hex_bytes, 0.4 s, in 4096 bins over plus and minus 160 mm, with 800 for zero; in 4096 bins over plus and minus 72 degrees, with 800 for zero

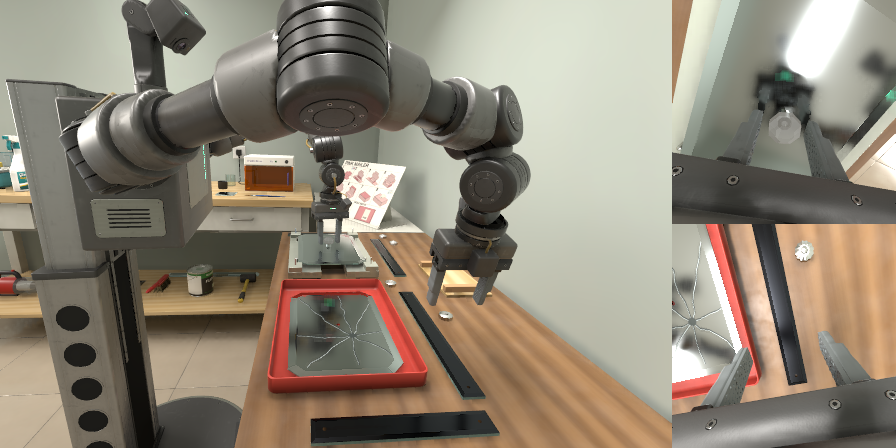R 212 246 481, -3 97 26, 99 0 10, 72. L -10 308 961, 0 100 0, -94 0 -35, 46. Base. Camera 366, 1 26 97, 100 -4 0

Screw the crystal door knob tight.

8008008008008008005817FB8007FF80080129694A800800800
